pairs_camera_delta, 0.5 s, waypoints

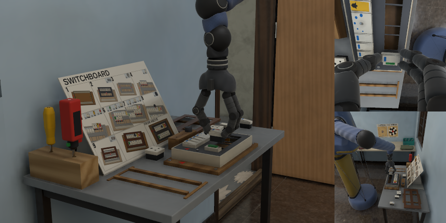R 146 50 1341, 2 97 23, 85 11 -52, 39, tips 0 -31 176, 15 31 178, -15 31 178. Camera 467, -2 -97 -23

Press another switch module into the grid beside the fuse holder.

position x=-2 y=+4 z=-7 rotation rx=-0.3 ry=-0.1 rz=+0.0 grip=-14 thumb thumb_x=+0 thumb_y=+9 thumb_z=-2 index index_x=+0 index_y=-6 index_z=-1 middle middle_x=+0 middle_y=-6 middle_z=-1
